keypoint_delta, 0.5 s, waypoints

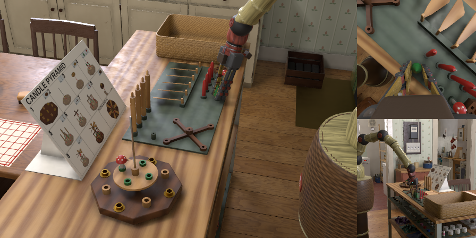R 171 868 1439, -24 96 -14, -50 0 87, 29. Base. Camera 907, 1 57 82, 100 -2 0

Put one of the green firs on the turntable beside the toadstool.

R498474497487500522514500474 B500500501
